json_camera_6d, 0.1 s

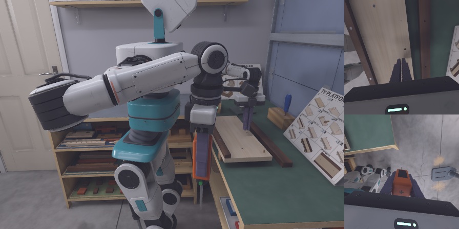R 75 125 529, 1 93 37, -26 36 -90, 42. L 363 63 1047, 3 93 36, 100 -4 2, 4. Base. Camera 542, -2 -93 -36
{"right": {"position": [0.075, 0.125, 0.529], "rotation": [0.966, 0.090, -0.241, -0.257, 0.357, -0.898], "gripper": 0.042}, "left": {"position": [0.363, 0.063, 1.047], "rotation": [-0.034, -0.359, 0.933, 0.999, -0.036, 0.022], "gripper": 0.004}, "base": [0.000, 0.000, 0.000]}

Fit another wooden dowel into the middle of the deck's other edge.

{"right": {"position": [0.075, 0.124, 0.528], "rotation": [0.966, 0.089, -0.241, -0.257, 0.355, -0.899], "gripper": 0.032}, "left": {"position": [0.353, 0.042, 1.097], "rotation": [-0.033, -0.365, 0.930, 0.999, -0.027, 0.025], "gripper": 0.004}, "base": [0.000, 0.000, 0.000]}
